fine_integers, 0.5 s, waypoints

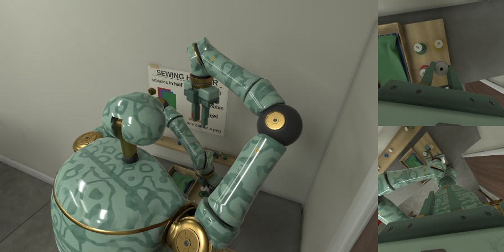R 316 -19 1354, 0 0 -100, -13 -99 0, 30. L 419 -15 964, 34 -2 -94, -9 -100 -1, 30. Base. Camera -196 -446 1749, 62 58 -53, 68 -73 1
31553,-1882,135376,31342,-2083,18,3021,41880,-1535,96449,30842,-1430,5477,3017,0,0,0

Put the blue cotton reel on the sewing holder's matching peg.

31562,-1857,135370,31344,-2082,17,3021,39668,-3604,93498,30643,-2132,5505,2689,6,-2,-1
